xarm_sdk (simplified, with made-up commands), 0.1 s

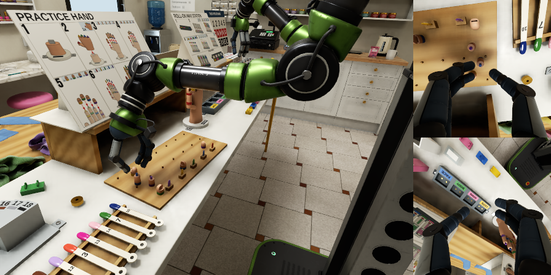R 494 -378 272, 0 -1 -100, -73 68 0, 45, tips 0 -31 146, 12 31 147, -12 31 147. L 541 314 73, -1 0 -100, 29 96 0, 25, tips 0 21 145, 12 -21 147, -12 -20 146. Base. Camera 171 727 433, 34 -82 -46, -92 -40 4
right.set_servo_cartesian([494.1, -377.8, 271.7, -179.9, -0.4, -132.8])
right.set_gripper_position(304)
right.move_thumb(0.0, -31.4, 145.5)
right.move_index(11.5, 30.8, 146.8)
right.move_middle(-11.5, 30.7, 146.8)
left.set_servo_cartesian([541.2, 314.5, 72.8, -179.9, -0.5, 163.2])
left.set_gripper_position(168)
left.move_thumb(0.0, 21.4, 145.2)
left.move_index(11.5, -20.9, 146.5)
left.move_middle(-11.5, -20.4, 146.3)
base.move(0.0, 0.0, 0.0)

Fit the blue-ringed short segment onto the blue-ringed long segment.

right.set_servo_cartesian([494.1, -377.6, 271.7, -179.9, -0.4, -132.8])
right.set_gripper_position(302)
right.move_thumb(0.0, -31.3, 145.8)
right.move_index(11.5, 30.3, 147.2)
right.move_middle(-11.5, 30.3, 147.2)
left.set_servo_cartesian([541.2, 314.6, 73.1, -179.9, -0.6, 163.6])
left.set_gripper_position(170)
left.move_thumb(0.0, 22.5, 145.3)
left.move_index(11.5, -20.6, 146.5)
left.move_middle(-11.5, -20.3, 146.4)
